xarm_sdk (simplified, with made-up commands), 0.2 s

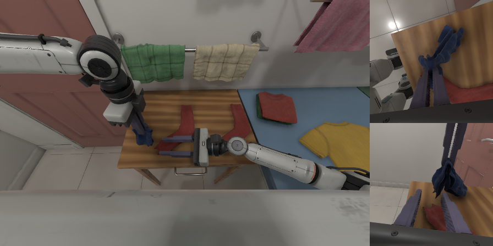R 332 78 882, 10 97 -22, 100 -10 0, 44. L 371 156 945, 0 0 -100, 99 -12 0, 7. Base. Head 0 56. Camera 141 0 1328, 56 0 -83, 0 -100 0
right.set_servo_cartesian([332.3, 78.4, 881.5, 179.3, -77.1, 85.1])
right.set_gripper_position(292)
left.set_servo_cartesian([370.8, 155.7, 945.1, -179.8, -0.1, 83.2])
left.set_gripper_position(47)
base.move(0.0, 0.0, 0.0)
head.move(0.0, 56.0)

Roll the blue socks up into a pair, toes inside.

right.set_servo_cartesian([334.4, 79.4, 878.5, 179.3, -77.1, 85.6])
left.set_servo_cartesian([370.8, 155.7, 945.2, -179.8, -0.1, 83.2])
left.set_gripper_position(49)
base.move(-0.2, -0.1, 0.0)
head.move(-0.1, 55.9)
